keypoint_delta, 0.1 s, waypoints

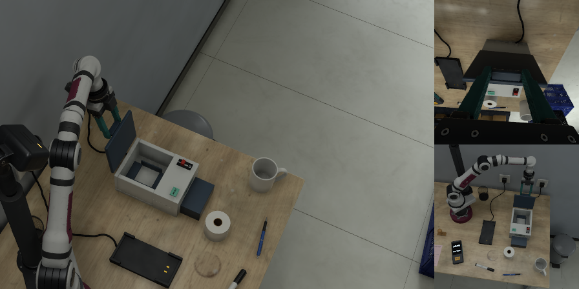R -143 1678 1063, 24 96 -11, 40 0 91, 50. Camera 2789, 8 85 52, 100 -9 0

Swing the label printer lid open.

R497504502490500482506500518
